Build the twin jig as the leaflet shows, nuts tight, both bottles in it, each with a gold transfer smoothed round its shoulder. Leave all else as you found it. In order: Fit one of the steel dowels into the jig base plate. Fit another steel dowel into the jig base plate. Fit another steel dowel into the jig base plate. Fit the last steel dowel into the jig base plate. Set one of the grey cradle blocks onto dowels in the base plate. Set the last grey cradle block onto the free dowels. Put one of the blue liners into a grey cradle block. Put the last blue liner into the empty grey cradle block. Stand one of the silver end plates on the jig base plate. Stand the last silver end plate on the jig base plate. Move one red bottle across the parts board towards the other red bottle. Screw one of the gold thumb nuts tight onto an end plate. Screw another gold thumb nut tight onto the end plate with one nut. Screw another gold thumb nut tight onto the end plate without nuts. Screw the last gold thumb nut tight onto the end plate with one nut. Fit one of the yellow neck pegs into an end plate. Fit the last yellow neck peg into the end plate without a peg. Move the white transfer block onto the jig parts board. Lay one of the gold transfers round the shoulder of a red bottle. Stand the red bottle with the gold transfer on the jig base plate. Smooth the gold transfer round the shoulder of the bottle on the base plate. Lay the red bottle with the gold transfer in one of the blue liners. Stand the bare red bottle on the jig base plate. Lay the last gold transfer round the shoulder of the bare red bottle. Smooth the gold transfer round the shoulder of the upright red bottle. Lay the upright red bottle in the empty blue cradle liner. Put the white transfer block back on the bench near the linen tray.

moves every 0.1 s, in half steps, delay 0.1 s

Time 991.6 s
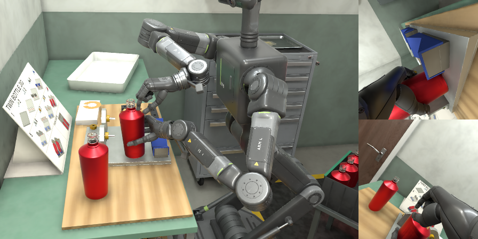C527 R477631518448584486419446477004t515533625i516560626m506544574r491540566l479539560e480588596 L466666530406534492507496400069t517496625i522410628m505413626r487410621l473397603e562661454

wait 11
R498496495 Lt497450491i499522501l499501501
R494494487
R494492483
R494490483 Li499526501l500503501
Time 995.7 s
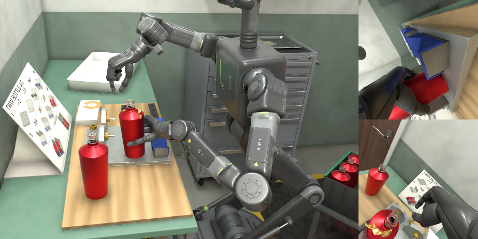C527 R451621539487599495410486459004t515533625i516560626m506544574r491540566l479539560e474589630 L466666530406534492507496400070t517497625i522410628m505414626r487410621l472399604e562661454

R460536539506496483500
R476552525504496489500
R491564512
R501570504
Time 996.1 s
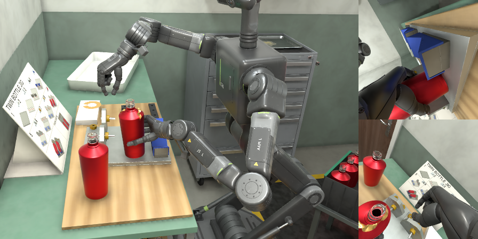C527 R446632544496600498410495456004t515533625i516560626m506544574r491540566l479539560e473596635 L466666530406534492507496400070t517497625i522410628m505414626r487410621l472399604e562661454

R502570501e497530503
R502568501
R501568503
R503562503
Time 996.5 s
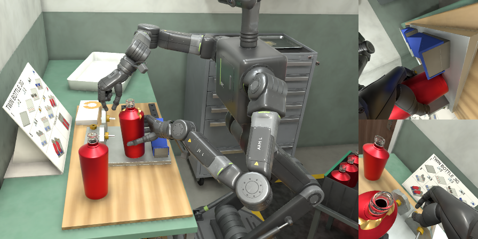C527 R445648544495600498410495456004t515533625i516560626m506544574r491540566l479539560e473603636 L466666530406534492507496400070t517497625i522410628m505414626r487410621l472399604e562661454

R503546503
R502524501
R502506501
hold
